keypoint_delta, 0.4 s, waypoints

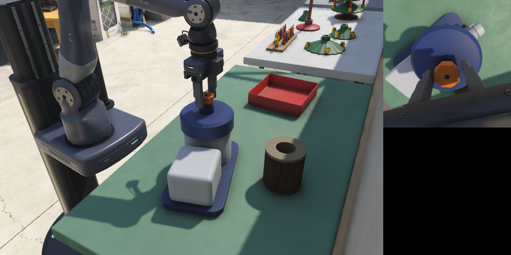R 13 396 740, 0 100 0, 58 -1 82, 50. Camera 605, -3 55 84, 100 6 0

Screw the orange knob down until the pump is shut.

R500500500557499488444500510
